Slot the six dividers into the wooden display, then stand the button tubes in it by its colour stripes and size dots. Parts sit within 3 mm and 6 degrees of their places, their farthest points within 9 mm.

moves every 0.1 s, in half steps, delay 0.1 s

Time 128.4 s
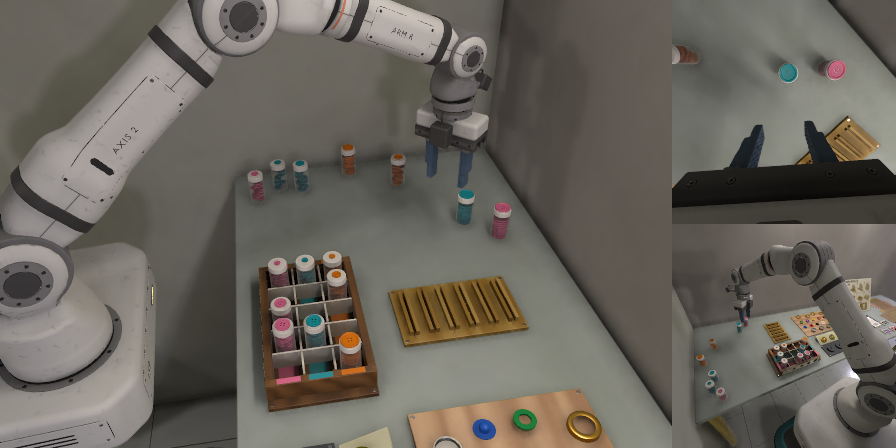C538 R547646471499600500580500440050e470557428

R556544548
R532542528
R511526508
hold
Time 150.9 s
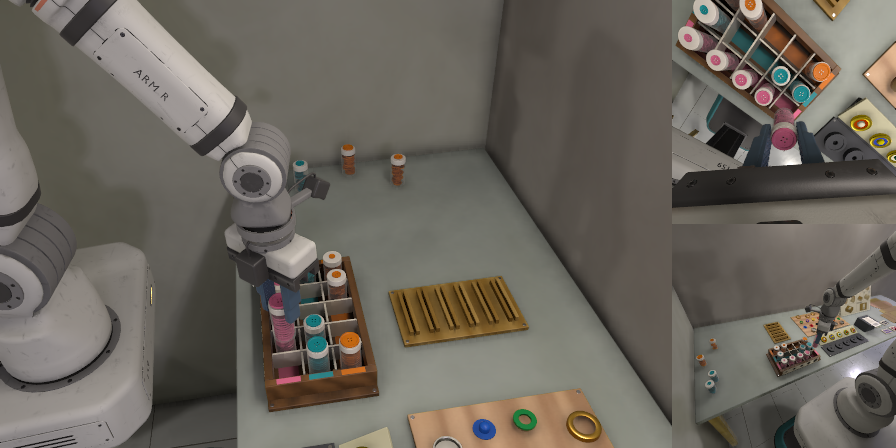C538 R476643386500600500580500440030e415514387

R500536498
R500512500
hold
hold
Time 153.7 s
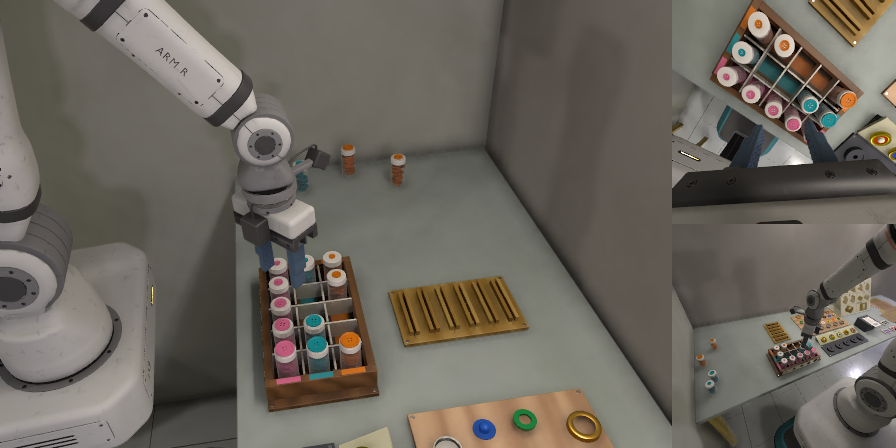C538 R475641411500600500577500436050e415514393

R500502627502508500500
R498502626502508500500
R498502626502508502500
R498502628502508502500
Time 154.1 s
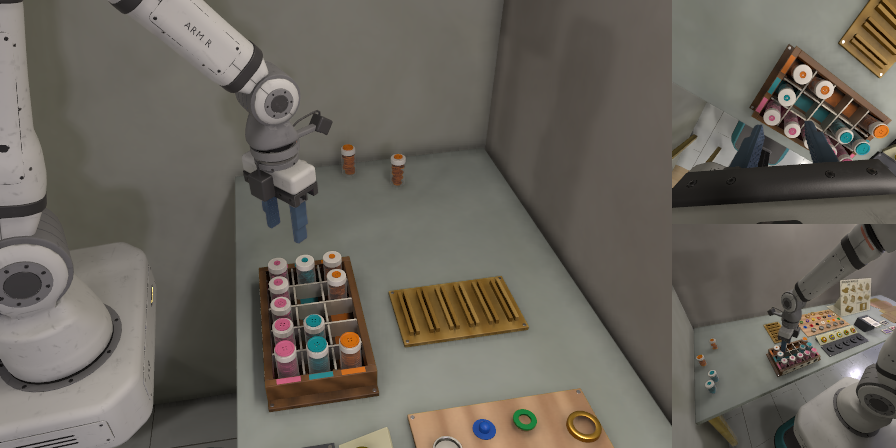C538 R475641433501600500573499432050e418515400

R500502627502508502500
R500502627502508500500
R500502627500508500500
R498502628500508500500
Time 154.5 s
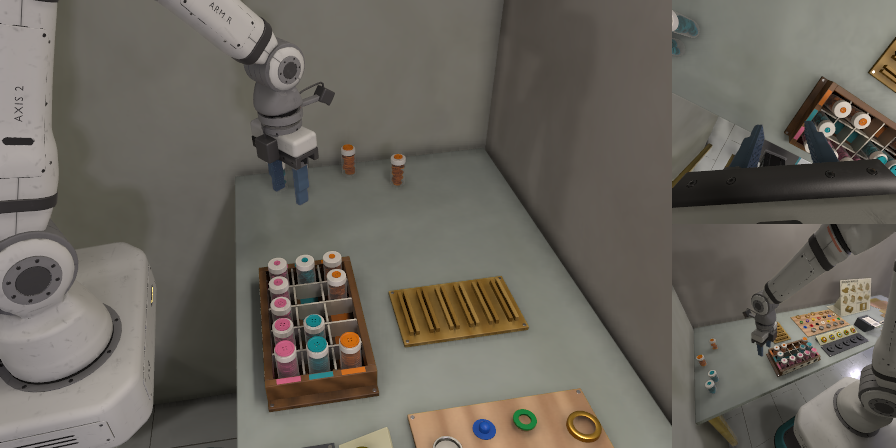C538 R474641461500600500569500428050e425520415

R498504626502508500500
R500504625502508500500
R500510623502508502500
R500516623502508502500
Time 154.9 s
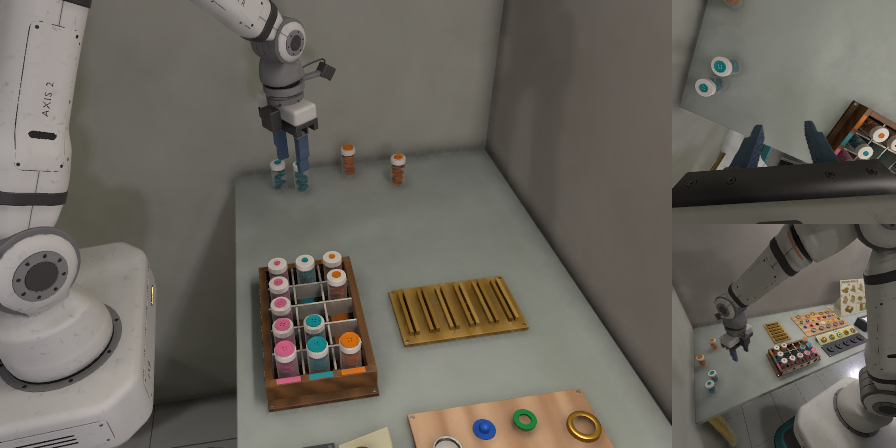C538 R474641482501600500565499424050e428525425

R499532617502506500500
R500546607
R499558577
R500554540
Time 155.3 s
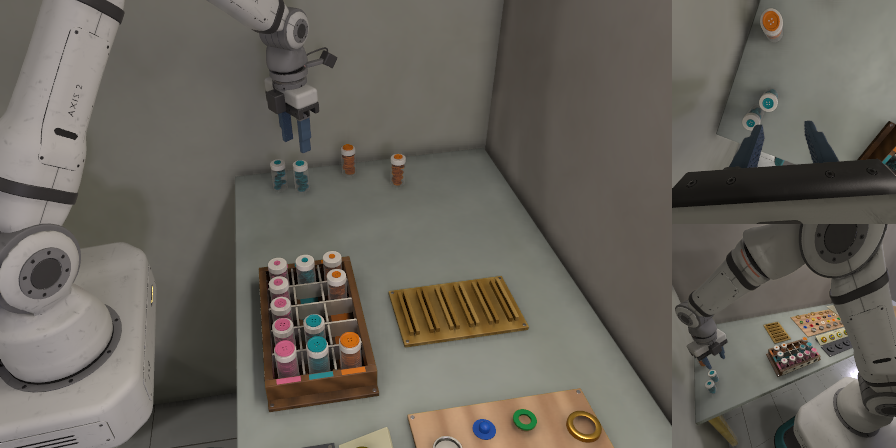C538 R474648508500600500562500422050e433538444

R500534512
hold
hold
hold
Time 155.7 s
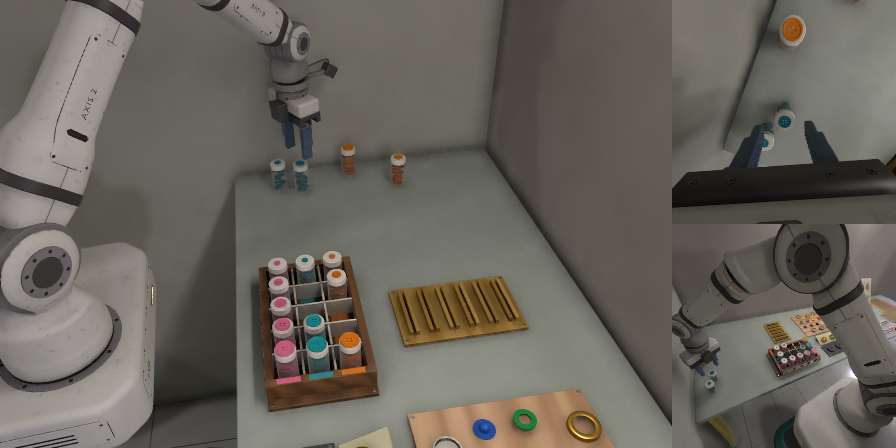C538 R474654511500600500562500422050e434541447

R500500500
R500512500
R500532500
R500550500
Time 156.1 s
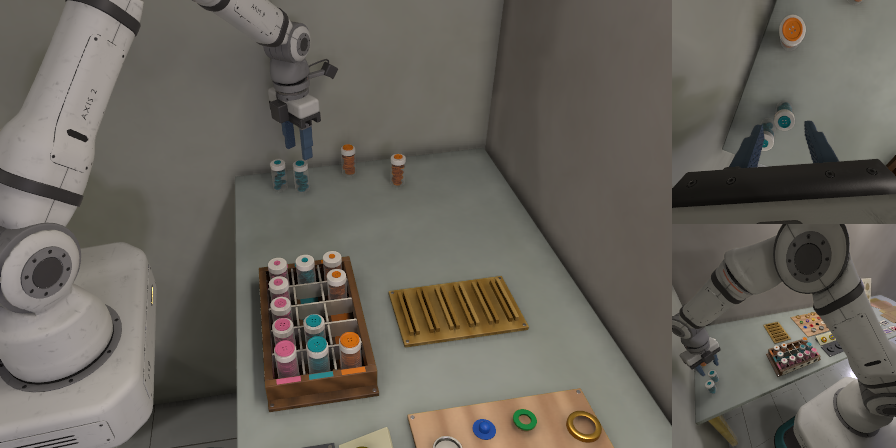C538 R474654511500600500562500422050e434541447

R500554500
R500546500500502500476
R500528500
R500512500
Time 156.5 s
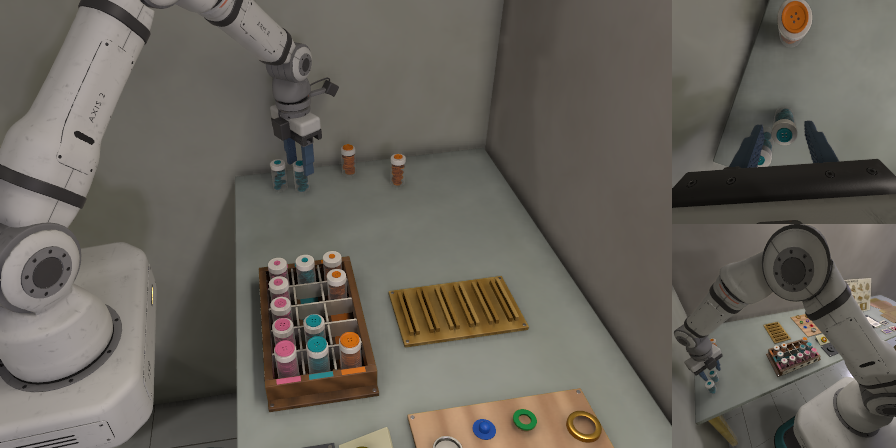C538 R474664511500600500562500421050e436545450

hold
hold
hold
hold
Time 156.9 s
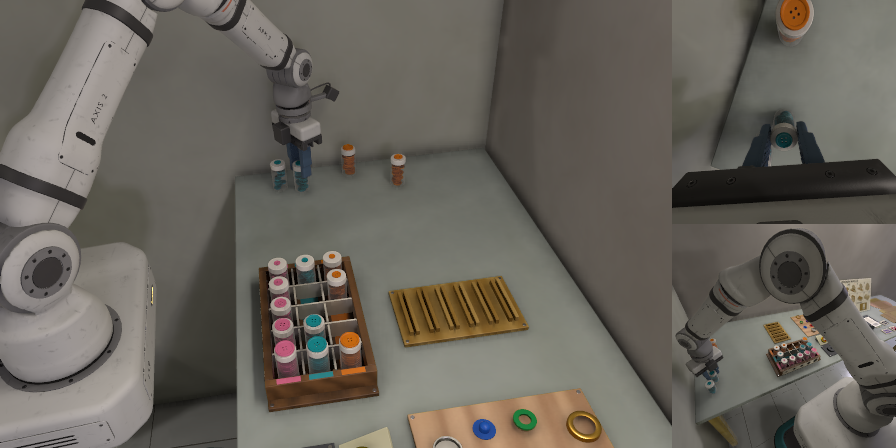C538 R474666511500600500561500421030e437546451

R500500500500500500495
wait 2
R500478498
R501452492
R502422473
R503410451
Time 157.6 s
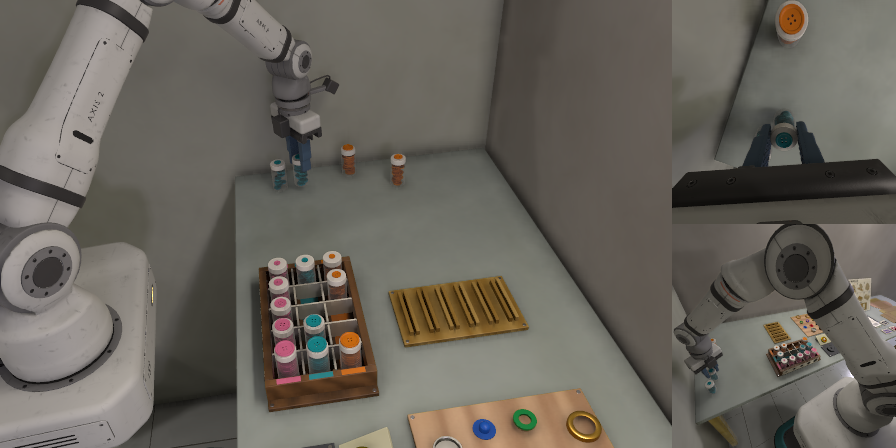C538 R474660510500600500561500421030e436544449

R505416426500496500500
R508434406498494500500
R510458391498490500500
R511474383498490500500
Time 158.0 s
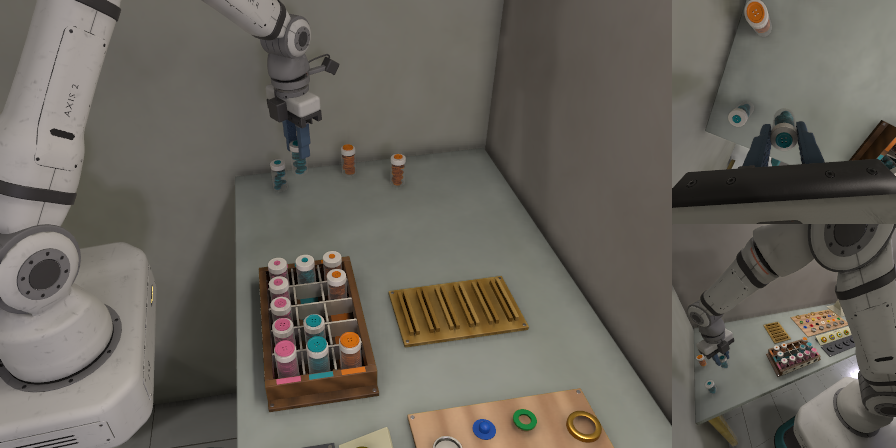C538 R475645495500600500564500423030e432532436

R509488379500490500500
R509496379500490500500
R511500381498490500500
R511500381498490500500
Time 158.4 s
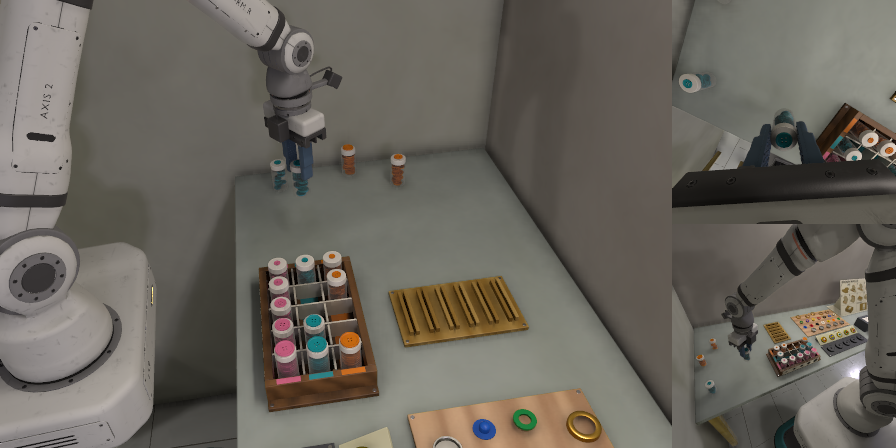C538 R478643471500600501569501428030e429524421

R511500381498490500500
R511500379498490500500
R511500379498490498500
R511500381498490498500
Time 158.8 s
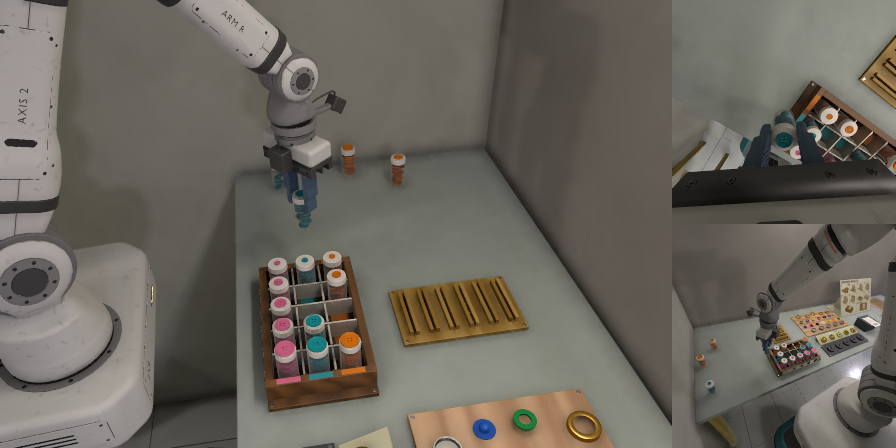C538 R480643447500600501574501433030e426519409

R511500381498490500500
R513506381498490500500
R511522385500492500500
R509538396498494500500
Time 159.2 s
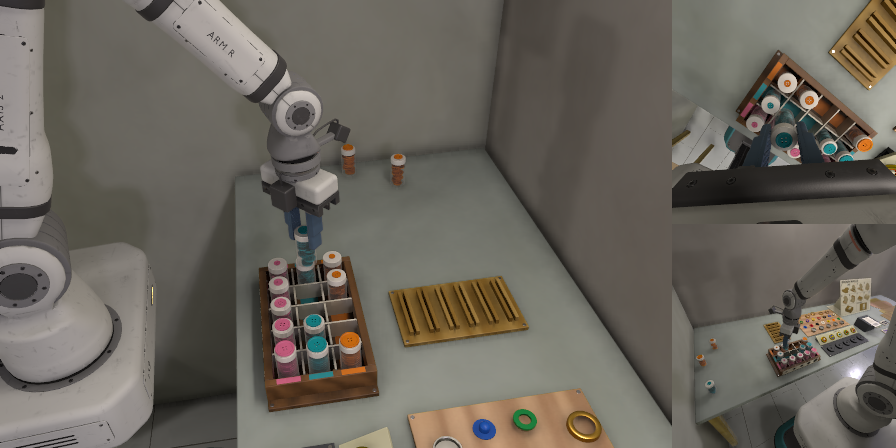C538 R482644421500600501579501439030e424516397

R507548426498496500500
R506548461
R504532487
R502514498
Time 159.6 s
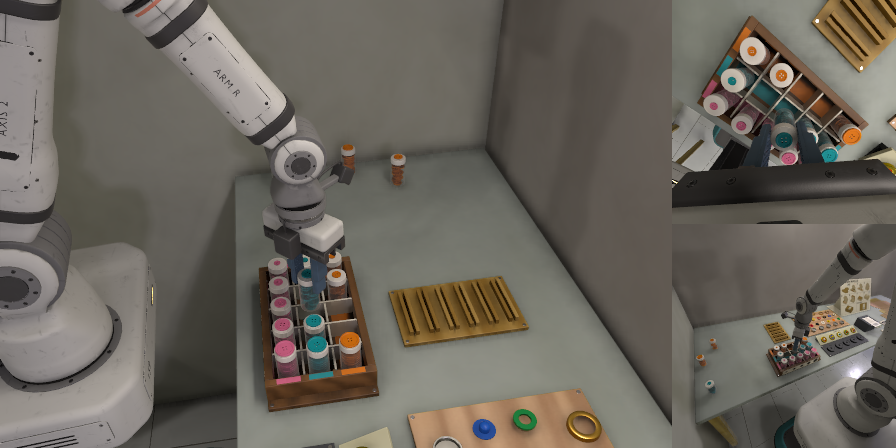C538 R483652410500600500580501440030e429518396

hold
hold
hold
R500520500
R500540498
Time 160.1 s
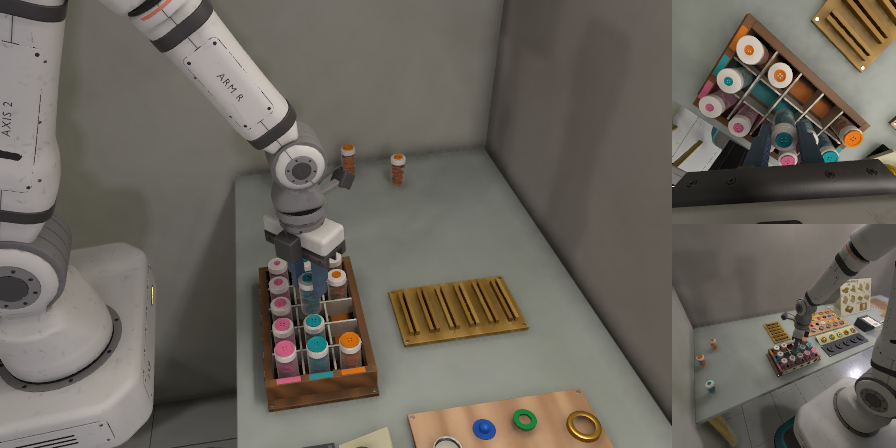C538 R483653410500600500580500440030e432519396

R500550498
R500542498
R498528500
R500516500
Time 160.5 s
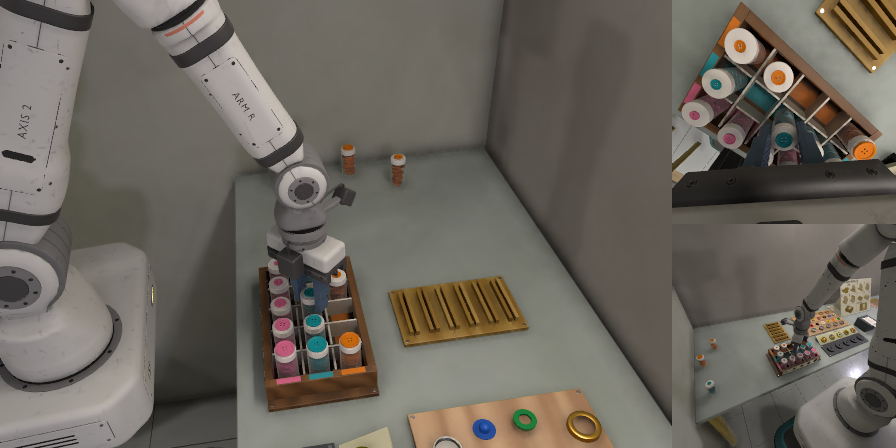C538 R483662410500600500580500440030e439522398

R500508500
R500504500500500498510
R500502500500500498509
R500502500500500500500
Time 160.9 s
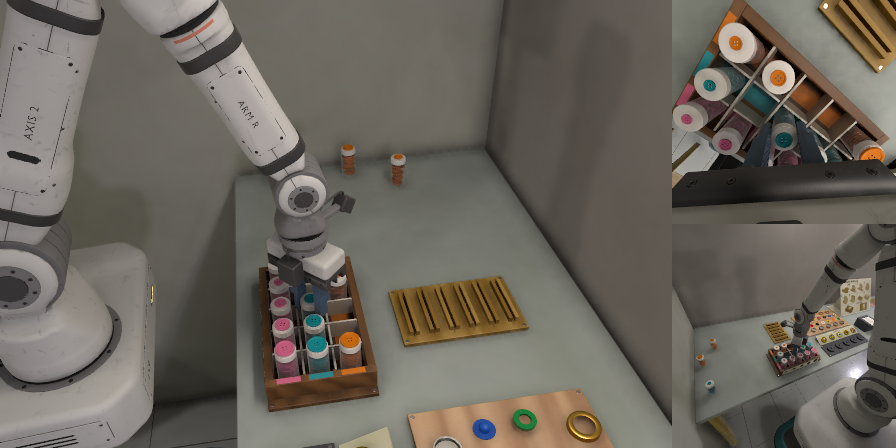C538 R483664410500600500580500440030e441523399

hold
hold
hold
R500480500
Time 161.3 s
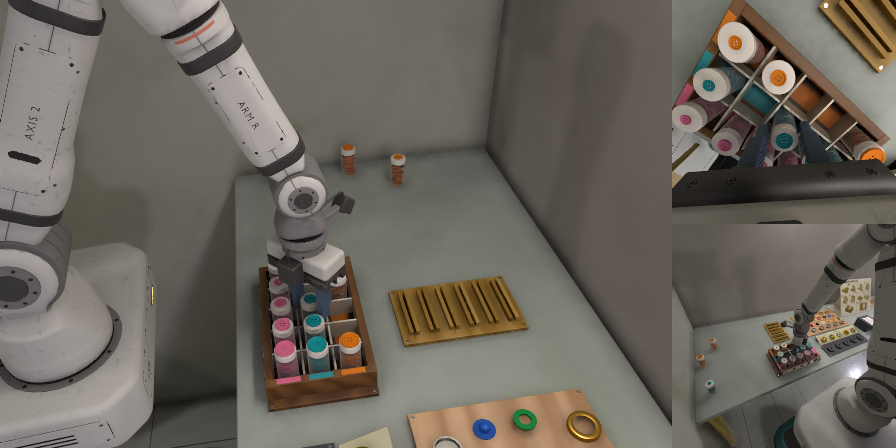C538 R483664410500600500580500440039e441523399

R500456502
R497424508
R495408521500500500511
R489426552
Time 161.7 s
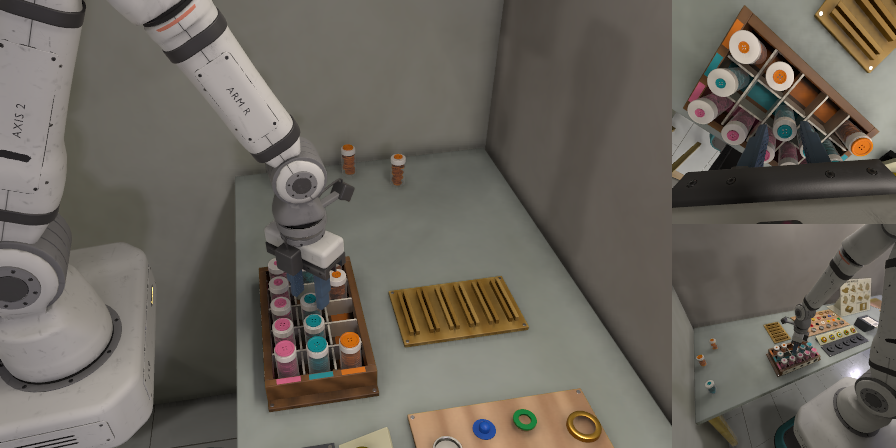C538 R483654411500600500580500440039e429518396

R482460584
R479488606
R478498612
R476500613
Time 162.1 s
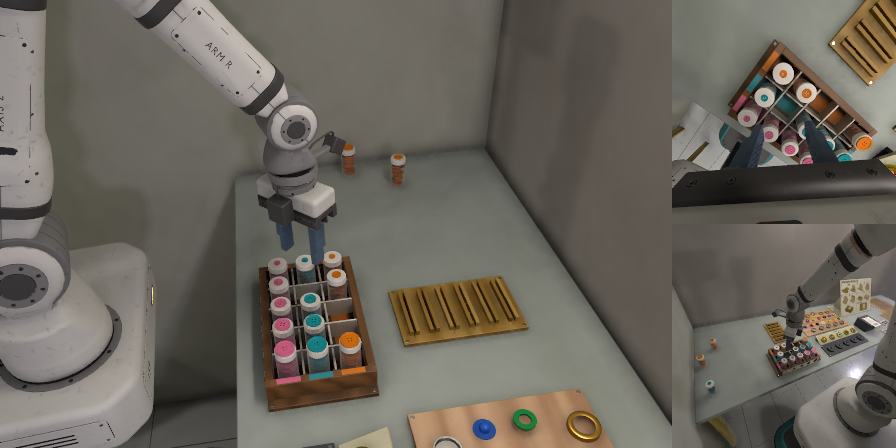C538 R480646425500600500580500440050e424517399

R476502615
R476502615
R478502614
R478502612
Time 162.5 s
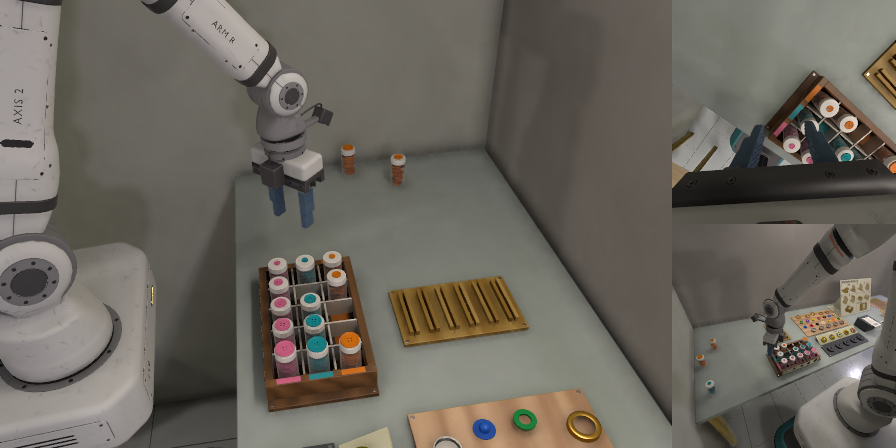C538 R475646447500600499580499440050e425519409

R476500613
R476500613
R476500615
R478502614
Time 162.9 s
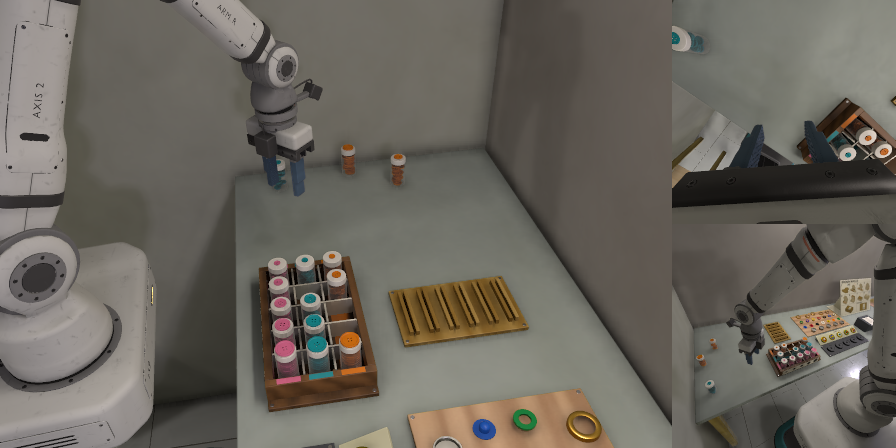C538 R470646473500600499580499440050e426523423

R478502612
R478500612
R478502610
R477512608
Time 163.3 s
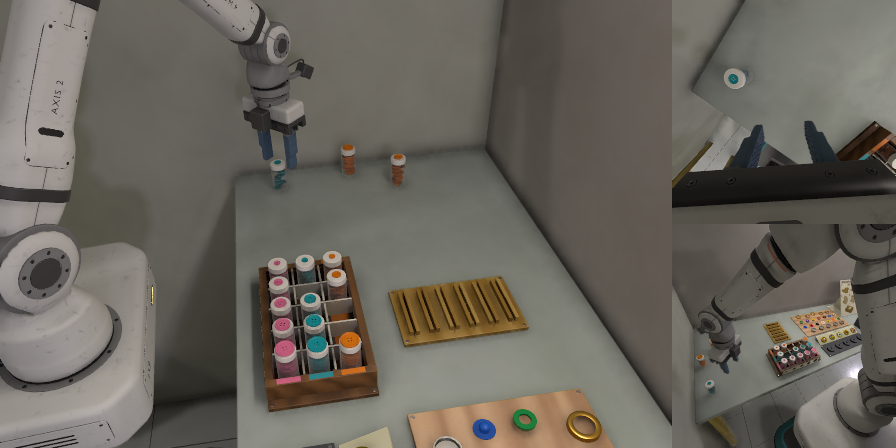C538 R466646492500600499580499440050e427528432

R480524600
R486536569
R493542535
R497528510
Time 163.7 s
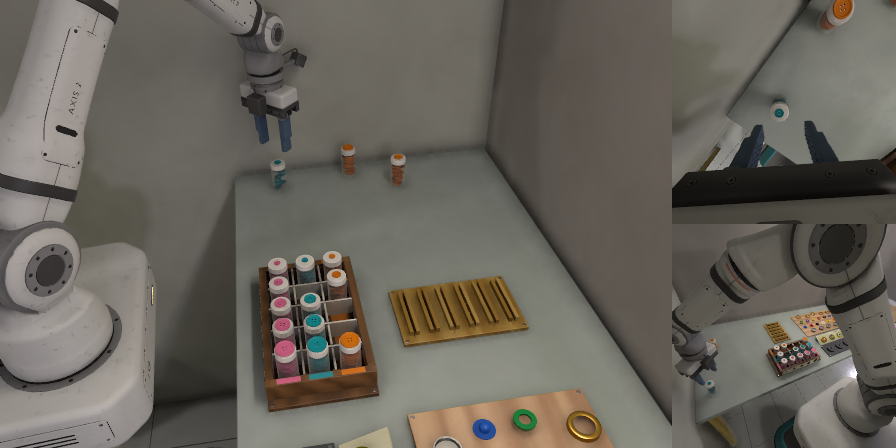C538 R462650512500600499580499440050e427536445

hold
R500500500502500500500
hold
hold
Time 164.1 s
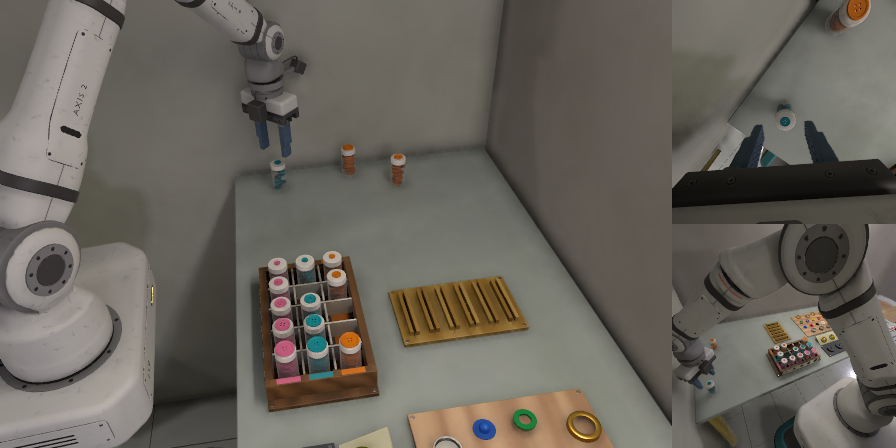C538 R462654513500600500580500440050e428538447

R500522498
R500542498
R502556498
R502552500500500500476
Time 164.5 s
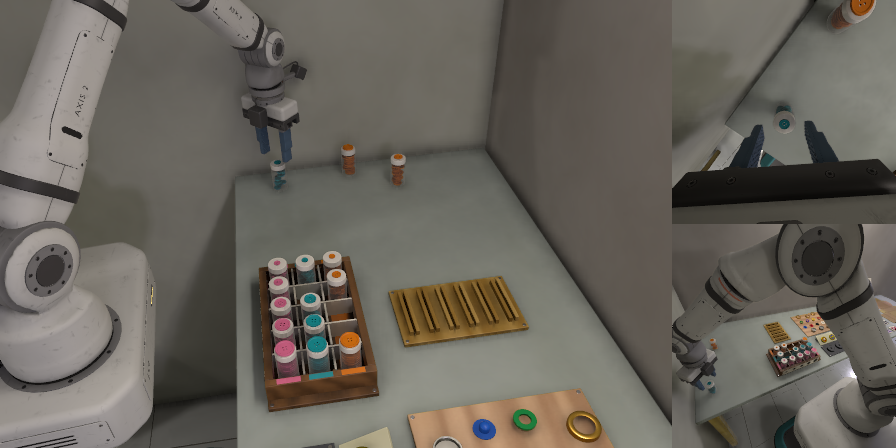C538 R462658513500600500580500440050e429540449

R500538500
R500520500
hold
hold
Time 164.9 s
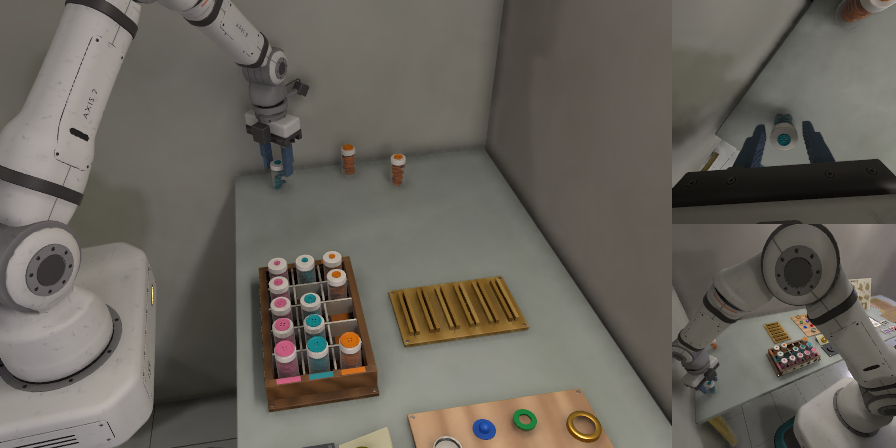C538 R462666513500600500580500440040e431544452

hold
hold
hold
R500478498500500500495
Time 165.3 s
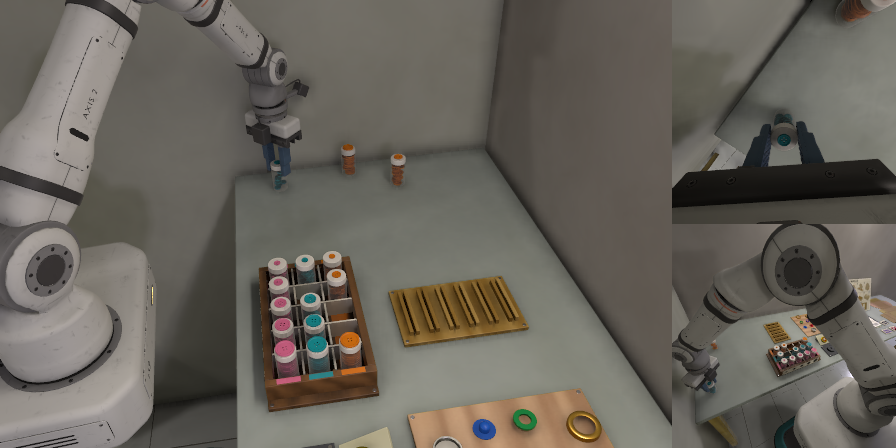C538 R462666513500600500580500440030e431544452

R499452496
R502420488
R504400475
R510394456
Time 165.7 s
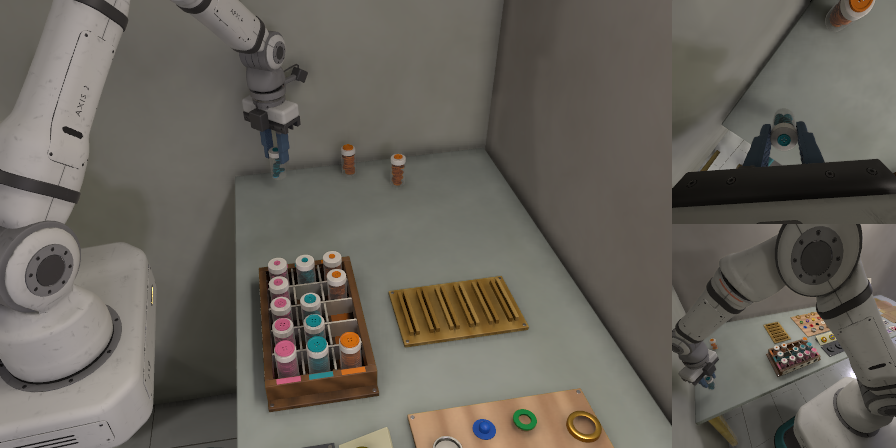C538 R462655511500600500580500440030e429539448

R513402437
R516422417
R520442402
R523464392
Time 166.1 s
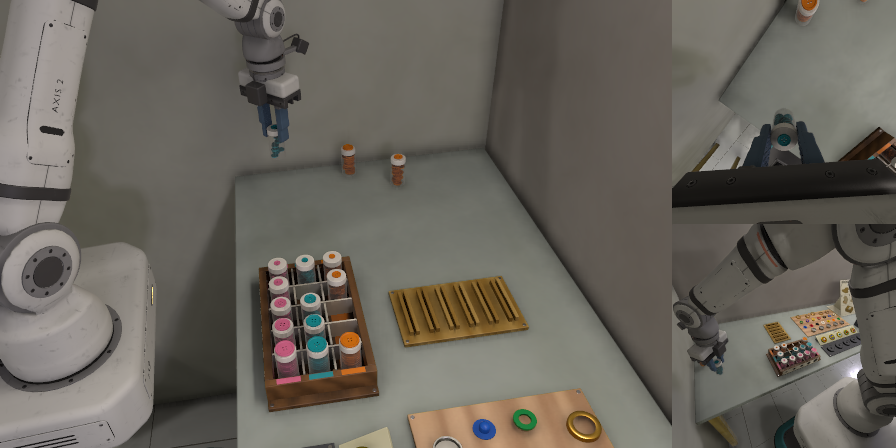C538 R465637498500600501580500440030e425528433

R524480387
R523492383
R525496383
R525500383
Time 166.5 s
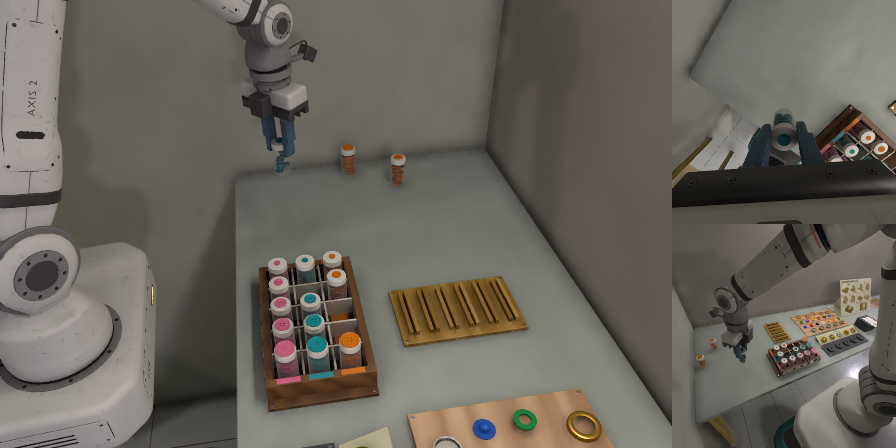C538 R470633475500600501580500440030e422520418

R525500383
R523500383
R525500383
R525500383
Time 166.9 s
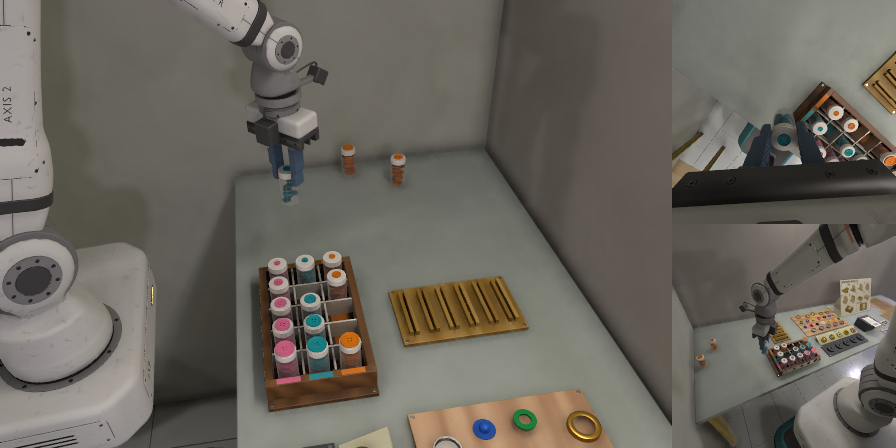C538 R476633449500600501580501440030e418516404

R525502383
R524510387
R523526398
R518562429
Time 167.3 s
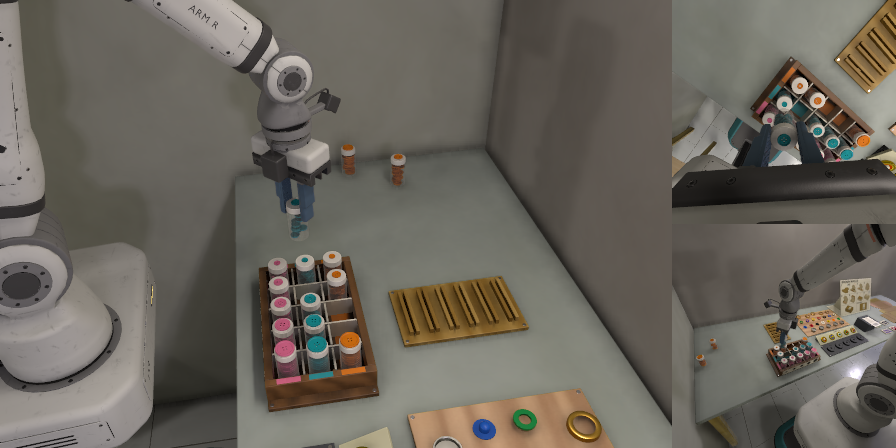C538 R480634429500600501580501440030e417515397

R511592462
R504592487
R501568496
R500534498
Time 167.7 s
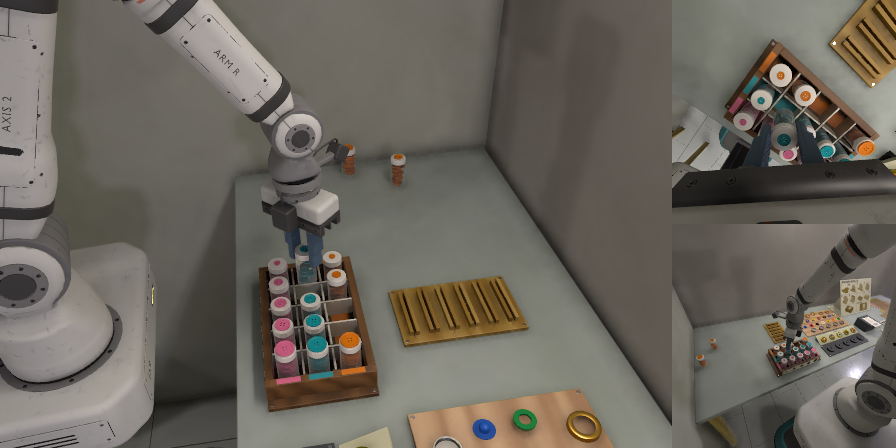C538 R482651422500600500580500440030e429518400

R500514500
hold
hold
hold
R500520500
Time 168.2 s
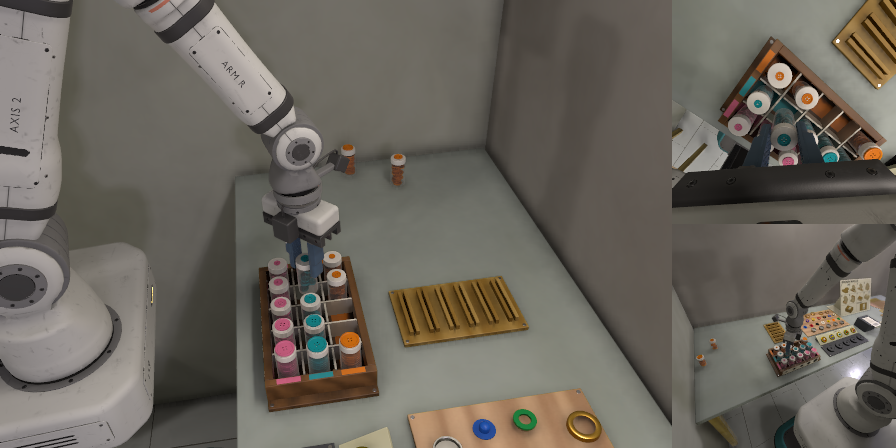C538 R482653422500600500580500440030e431519401

R498540498
R498550498
R500540500
R500528500
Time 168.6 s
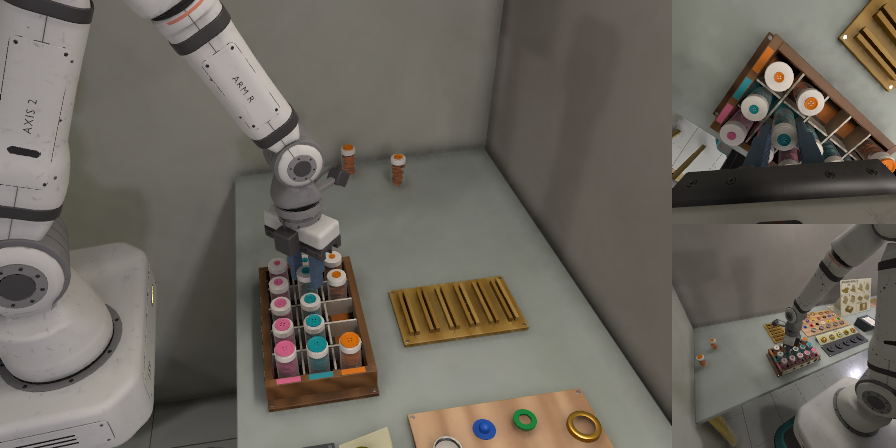C538 R481661421500600500580500440030e436521403

R500516500
R500508500
R500504500500500500510
R500502500500500500509
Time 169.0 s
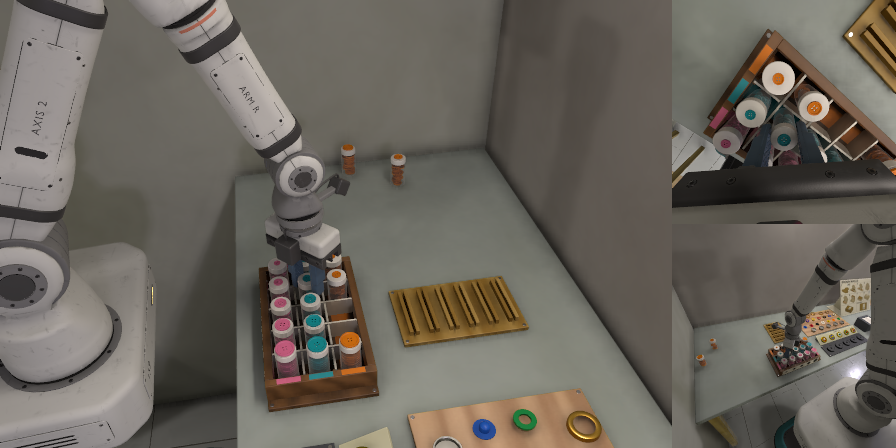C538 R482664421500600500580500440030e440523404

hold
hold
hold
hold
hold
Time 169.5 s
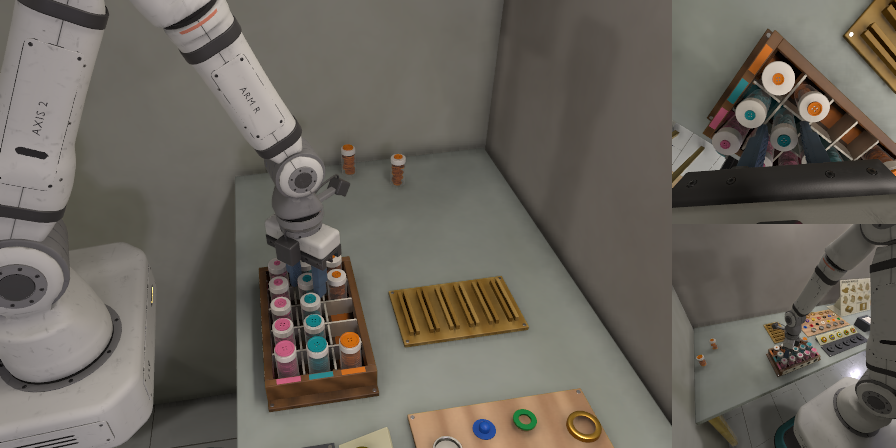C538 R482664421500600500580500440039e440523404

hold
R500480500
R500456500
R503422506
R506404515500500500511
R520406540
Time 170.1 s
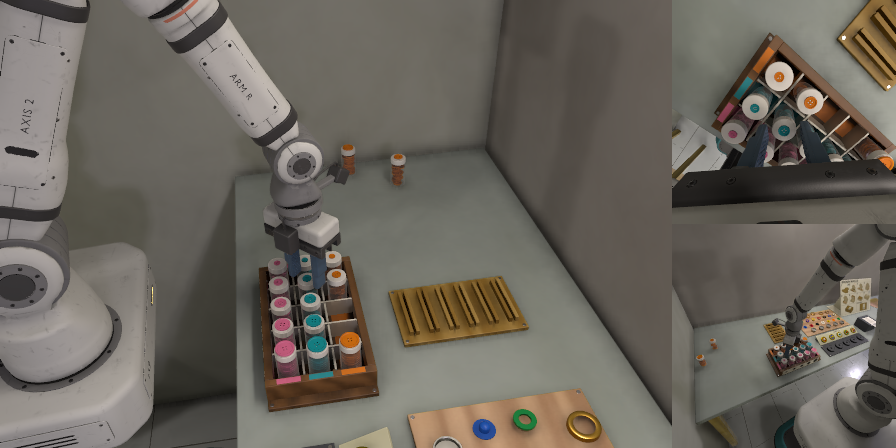C538 R482654422500600501580500440039e429518400

R530428564
R541460587
R547486598
R550498604
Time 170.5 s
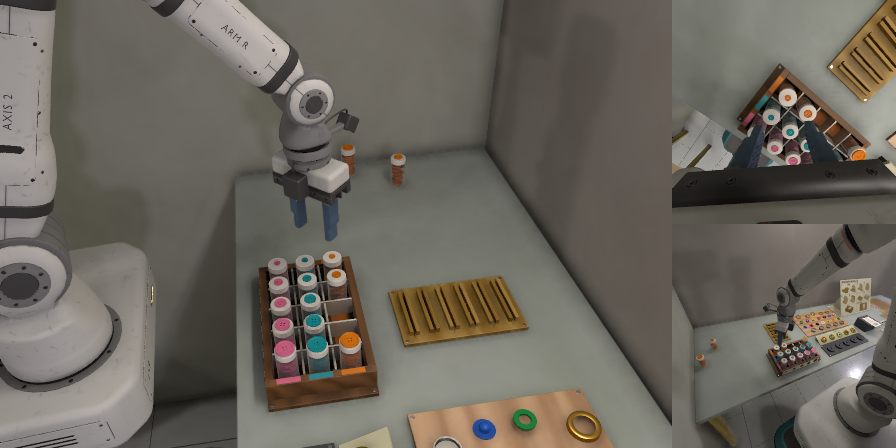C538 R488641436500600500580500440050e429519405

R552500606
R550500604
R550500604
R550500604
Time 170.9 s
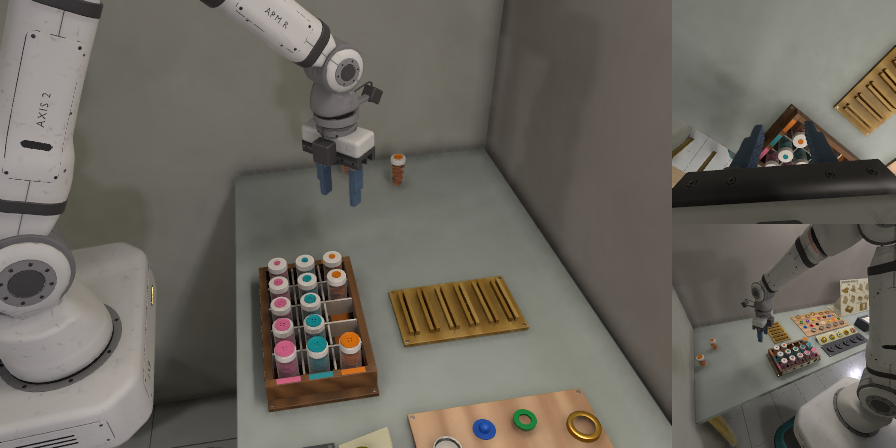C538 R498641457500600500580500440050e439526416

R552500604
R549500602
R549500602
R550500604
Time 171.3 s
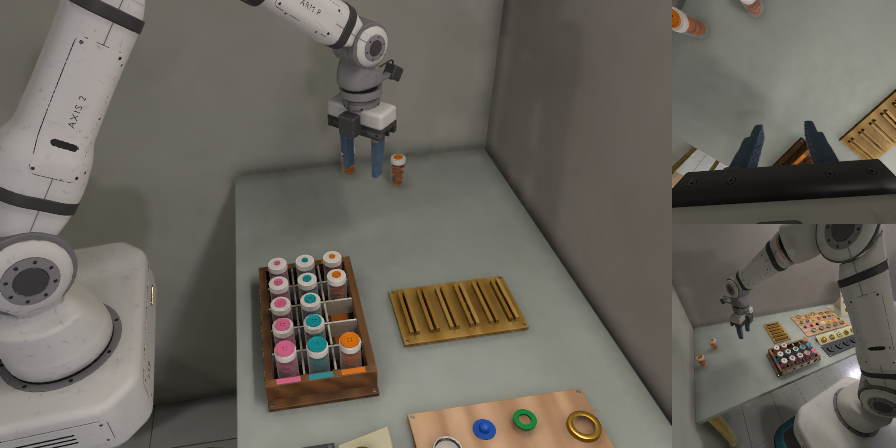C538 R508641477500600500580500440050e447536428

R550502604
R549508602
R549518600
R546534596
